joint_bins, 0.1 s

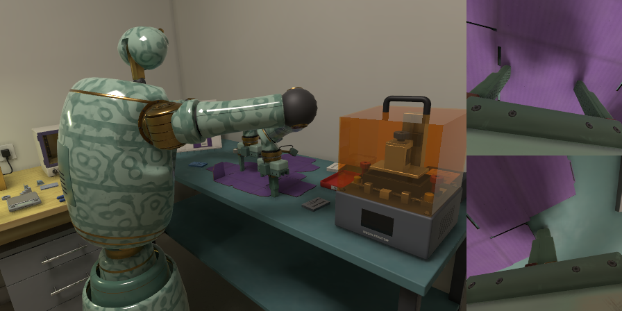R joints 115 46 -120 116 -119 84 -134, 467 -229 13, -1 -8 -100, -2 -100 8, 0. L joints 100 8 -99 78 115 -95 108, 552 1 15, 1 0 -100, 16 -99 0, 107. Torso joints 193. Base. Camera -166 -934 435, 53 80 -28, 82 -57 -7

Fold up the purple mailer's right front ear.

128 128 128 128 128 128 128 1 128 128 128 128 128 128 128 250 128 128 128 128
